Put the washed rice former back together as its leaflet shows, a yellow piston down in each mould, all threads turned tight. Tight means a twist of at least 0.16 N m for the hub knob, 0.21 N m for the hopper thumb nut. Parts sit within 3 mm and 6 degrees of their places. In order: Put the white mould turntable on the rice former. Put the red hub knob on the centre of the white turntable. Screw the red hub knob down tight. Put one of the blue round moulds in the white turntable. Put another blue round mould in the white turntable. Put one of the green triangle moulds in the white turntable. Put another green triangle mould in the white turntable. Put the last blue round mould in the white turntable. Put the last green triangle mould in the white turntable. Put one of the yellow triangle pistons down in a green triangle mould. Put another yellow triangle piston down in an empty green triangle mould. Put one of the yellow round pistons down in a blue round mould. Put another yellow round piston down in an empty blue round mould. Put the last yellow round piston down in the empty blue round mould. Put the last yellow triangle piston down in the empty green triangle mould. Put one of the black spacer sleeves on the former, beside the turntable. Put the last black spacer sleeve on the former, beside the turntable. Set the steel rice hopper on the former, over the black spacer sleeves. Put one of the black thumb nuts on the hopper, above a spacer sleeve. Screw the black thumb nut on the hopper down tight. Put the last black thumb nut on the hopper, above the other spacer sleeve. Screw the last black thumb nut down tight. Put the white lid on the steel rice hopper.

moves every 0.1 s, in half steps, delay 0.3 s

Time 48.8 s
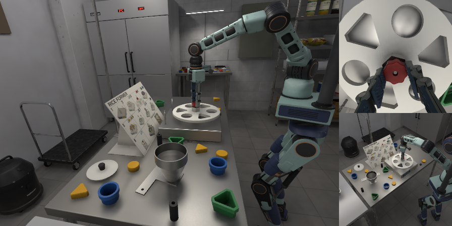C523 R531582489499600500530500405038e608484456

R500502500500490500500
R500502500500476500500
R500502500500450500500
R500500500500418500500e504490515
R502500501500396500500
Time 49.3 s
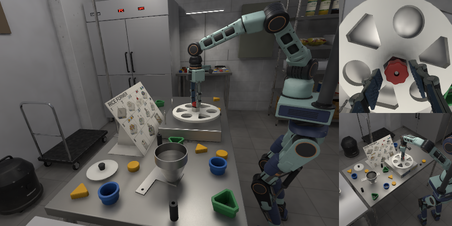C523 R531582489500600500535500406053e608484457

R501500498500392500500
R500498500499392502500
R500500500499392502500
R500500500500394500500
R500500500500392500500
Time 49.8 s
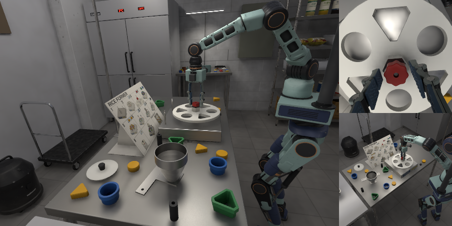C523 R531582489500600500593500464053e609480464

R498498499500390500500e503492524
R500500500500392500500
R500500500500392500500
R500500500500392500500
R500500500498392499500
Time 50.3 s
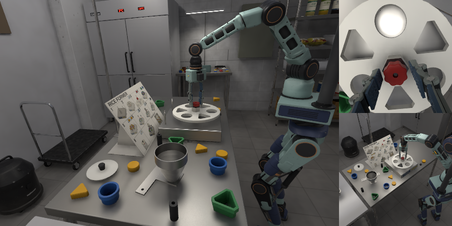C523 R531582489500600500579500561053e610478471

R500500500498390499500
R500500500500392500500e502496521
R501498498499392502500
R501500498500392500500
R499500502500392500500
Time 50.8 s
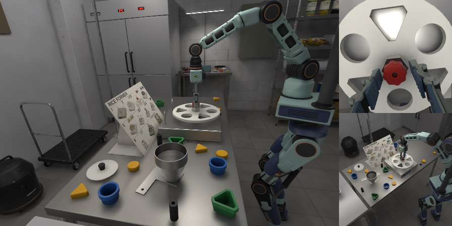C523 R531582489500600500489500599053e611476479

R498500499500390500500
R500500500500392500500
R500500500500392500500
R500500500500392500500e501500520
R500500500498392499500
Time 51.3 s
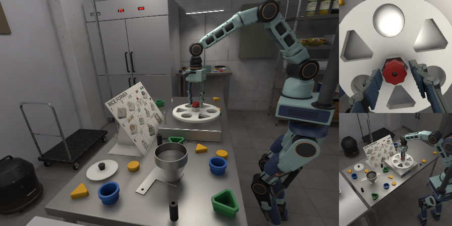C523 R531582489500600500409500541053e611475487

R501500498498392499500
R499500502499392502500
R500500500499392502500
R500500500500414500500
R500500500500462500500
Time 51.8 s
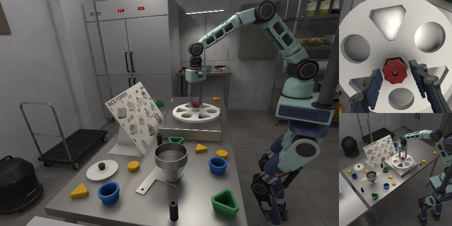C523 R531582489500600500423500436053e611476494

R500500500500490500500
hold
R500500500500502500460
R500500500500502500460
R500500500500500500460
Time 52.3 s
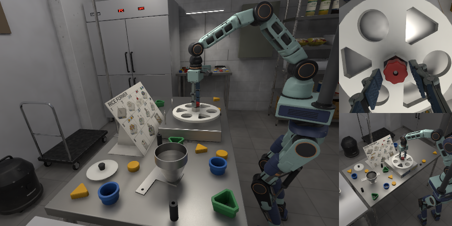C523 R531582489500600500454500411053e611476497

R500500500500500500460
hold
hold
hold
hold
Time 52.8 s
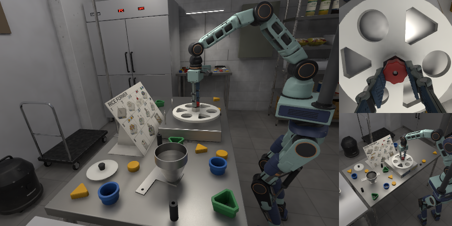C523 R531582489500600500453500412038e611476497

R502500501500546500500
R502500501500590500500e501496471
R502500501500606500500
R500500500500608500500
R500500500501608498500
R500500500500606500500
R500500500500608500500
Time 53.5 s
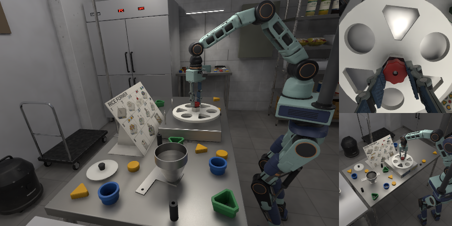C523 R531582489500600500410500456038e611476491

R498500499500608500500
R497500501500606500500
R497500501500608500500e496504468
R497500501500608500500
R497500501498608499500
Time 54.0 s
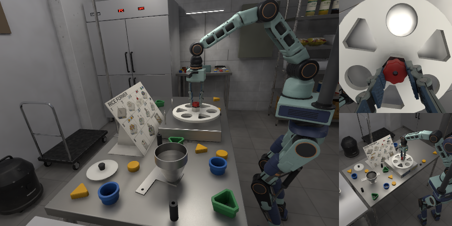C523 R531582489500600500416500553038e611475484

R496500502498608499500
R496500502500606500500
R496500502500606500500
R496500502500610500500
R497500505500608500500e494508469
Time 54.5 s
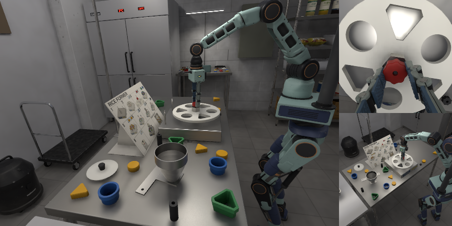C523 R532582489500600500500500600038e611476477

R497500505500608500500
R497500505500606500500
R497500505501608498500
R498500506501610498500
R498500506501610498500
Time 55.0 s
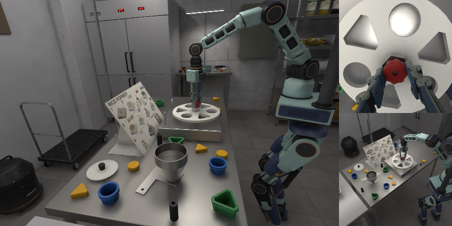C523 R531582489500600500585500553038e610478469

R498500506501608498500e495516465
R500500507501606498500
R501500506501608498500
R501500506502602497500
R499500504501568498500
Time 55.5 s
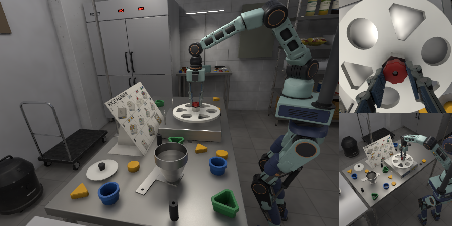C523 R531582489500600499590500456038e609481461

hold
R498500503502508501500
hold
hold
R499500504502500501510
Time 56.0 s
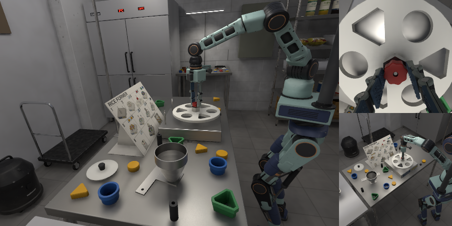C523 R531582489500600499551499414041e608484458

R499500504502500501509
hold
hold
hold
hold
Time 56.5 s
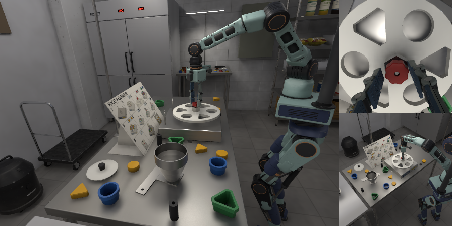C523 R531582490500600500550500414050e608483458

R500488500
R501476496500500500503
R501466481500496500500
R503464463500490500507
R506476436500482500500
R506494414500476500507
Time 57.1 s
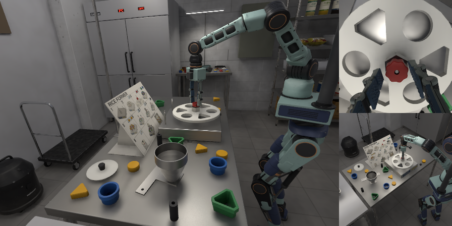C523 R531579489500600500550500414053e610482457

R507512402501472498500
R507520398501470498507
R508526401498472499500e512510462
R509530399497472501506e512514462
R509534399500472500500
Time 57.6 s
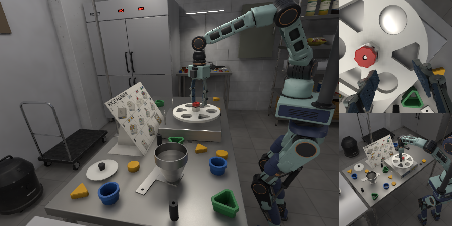C523 R533576468500600501567501426067e616480450

R508534401500472500503
R509536399499470502500
R508536404499472502500
R508536404498474499500
R508538401498472499504
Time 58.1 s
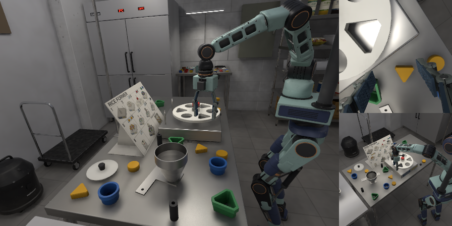C523 R535585441500600501585500447079e618485440

R507538402499472502500
R508536401499472502500
R508536408500474500500
R508534415498476499503
R506524436497482501500
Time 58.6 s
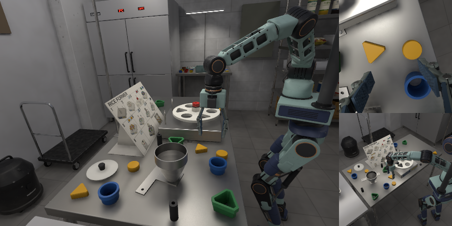C523 R537595414500600501596500471083e617494431

R501514460499488502500
R501506481499494502500
hold
R500500500
hold
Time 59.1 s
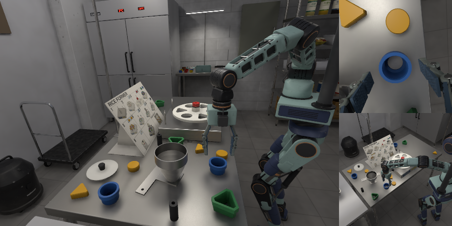C523 R539602396500600501599500488086e616502426

hold
R497510501
R496522499
R494536498
R494544498
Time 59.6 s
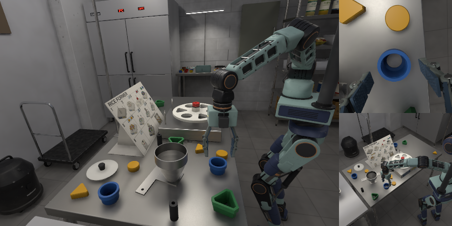C523 R539603396500600500599500488086e616502426

R496536499
R500522500
hold
R501502498
hold
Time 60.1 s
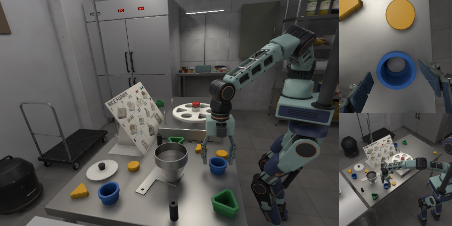C523 R537612395500600500599500488086e613507425

R498500499500500500460
R500500500500500500460
R499500502500500500460
R500500500500500500460
R500500500500500500490
R500500500500500500490
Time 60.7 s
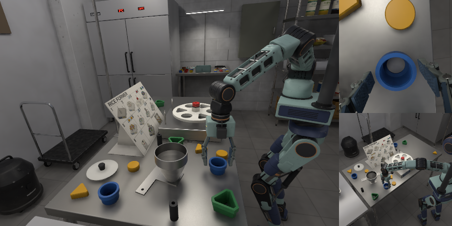C523 R538612395500600500599500488073e613507425

R500500500500500500490
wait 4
R500488500
R501474503
R503458517500498500500e511474505
R507450536501494498500e515460513
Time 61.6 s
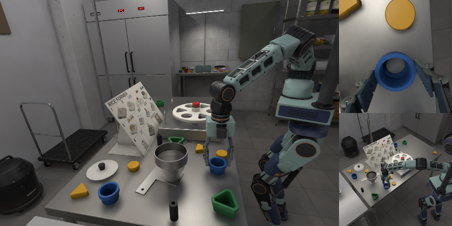C523 R537611395500600500599500488070e613507425

R511450561501492498500e519444525
R513456580500490500500e518438534
R514460588500488500500e517440539
R515460591501488498500
R517458592501488498500
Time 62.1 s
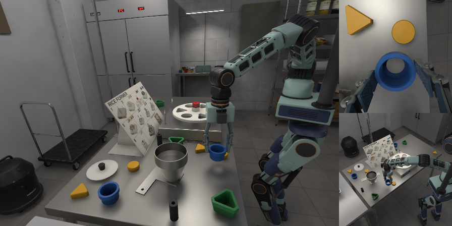C523 R540598410499600499600501495070e618494430

R515460591501488498500
R516460589501488498500
R516462589501488498500
R515462591501488498500
R514466592503490499500
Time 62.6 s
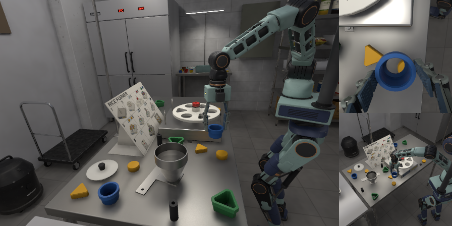C523 R544588433500600499600500505070e623479443

R514474592501488498500
R515484593500488500500
R516492596500488500500e509480536
R518498597501488498500
R517500595503488499500
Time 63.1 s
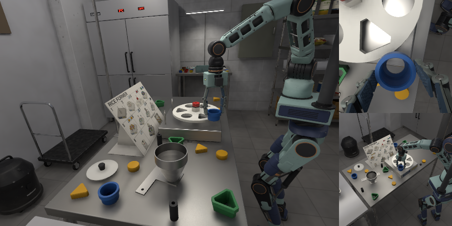C523 R548580458500600500599500517070e627470456

R513500587502488501500
R510498566500490500500
R508498542
R504500519501498498500
hold
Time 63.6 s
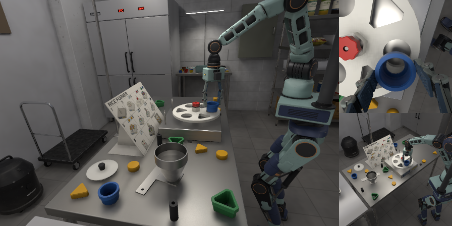C523 R552580482500600499596500528070e627467465

hold
hold
R499502497
R499506497
R499512497
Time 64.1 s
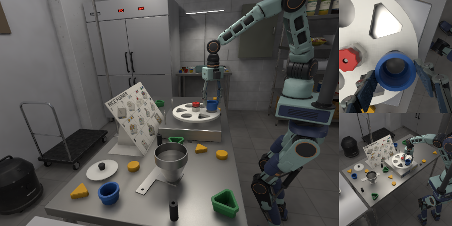C523 R553580484501600500596500528070e627467466

R501516498501500503500
R500516500
R500512500500500500500
R498510499
R498508499
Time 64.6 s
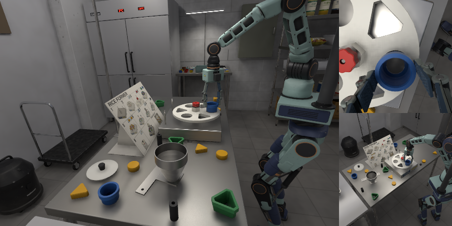C523 R553583484499600500596501529070e626467466

R500504500
hold
hold
R500504500
R500512500
R500518500
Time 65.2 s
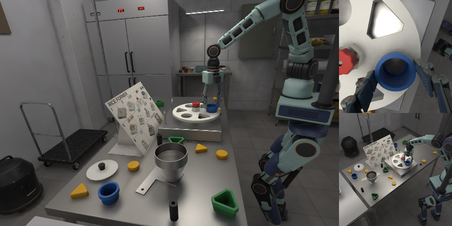C523 R552585484500600500596500529070e625468465

R500522500
R500520500
R500514500
R500506500
hold
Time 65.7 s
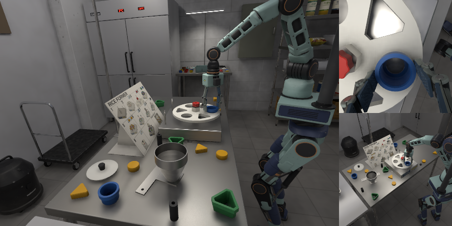C523 R552589484500600500596500528070e623469465

R500502500
hold
R500502500500500500511
hold
hold
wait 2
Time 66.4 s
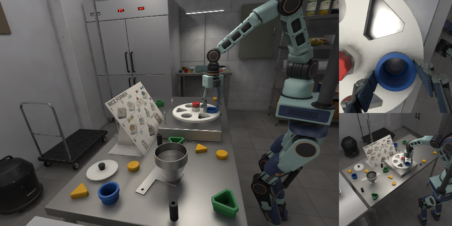C523 R552590484500600500596500528074e622470465

hold
R500490500
R500478500
R500460500
R500448500
R502442501
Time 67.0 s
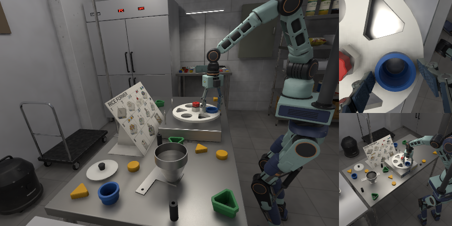C523 R552589484500600500596500529081e623469465

R500442500
R500456500
R500472500
R500488500
hold
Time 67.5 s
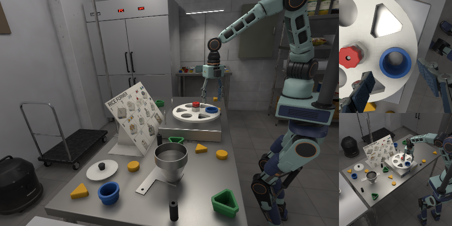C523 R553574484499600500596500528081e630465467

hold
hold
B502502502
B504506505
B508511509
B511516513
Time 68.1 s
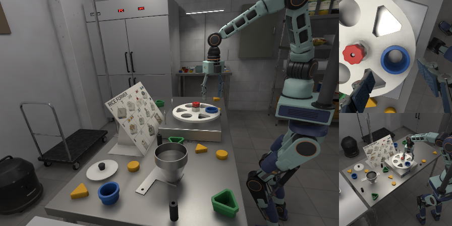C523 R552572483500600500596500529081e630464468

B514520517
B516524521
B518527524
B520530525
B523533528
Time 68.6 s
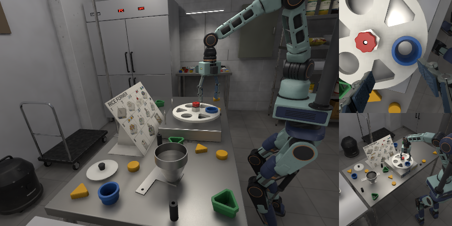C523 R543572475500600500594500533081e621464461

B524535530
B524537531
B525538532
B526538532
B525537531
